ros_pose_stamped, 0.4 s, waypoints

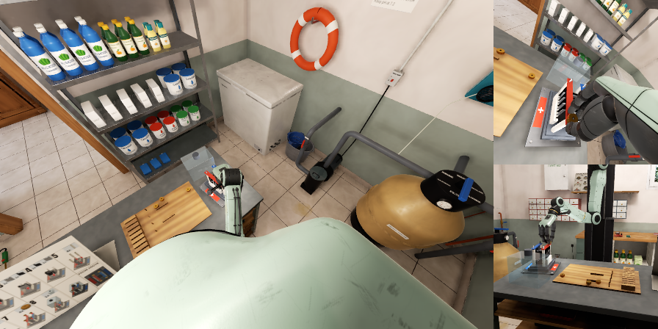R 489 -239 163, 0 -1 -100, 97 -26 0, 18, tips 20 35 149, 31 71 151, 8 72 150, -13 48 80. Base. Camera 84 -49 940, 43 -39 -82, -67 -74 0
pose: {position: {x: 0.4886, y: -0.2392, z: 0.1633}, orientation: {x: 0.793, y: 0.609, z: -0.001, w: 0.003}}
gripper: {position: 0.0176}
thumb: {thumb_x: 0.0199, thumb_y: 0.0349, thumb_z: 0.1492}
index: {index_x: 0.0313, index_y: 0.0712, index_z: 0.1508}
middle: {middle_x: 0.0079, middle_y: 0.0721, middle_z: 0.1501}
ring: {ring_x: -0.0133, ring_y: 0.0481, ring_z: 0.0801}
base: {forward: 0.0000, left: 0.0000, turn_left: 0.000}

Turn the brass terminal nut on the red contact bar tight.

pose: {position: {x: 0.4878, y: -0.2386, z: 0.1622}, orientation: {x: 0.855, y: 0.519, z: -0.002, w: -0.001}}
gripper: {position: 0.0000}
thumb: {thumb_x: 0.0227, thumb_y: 0.0656, thumb_z: 0.1383}
index: {index_x: 0.0280, index_y: 0.0549, index_z: 0.1448}
middle: {middle_x: 0.0070, middle_y: 0.0594, middle_z: 0.1439}
ring: {ring_x: -0.0133, ring_y: 0.0481, ring_z: 0.0761}
base: {forward: 0.0003, left: 0.0000, turn_left: 0.000}
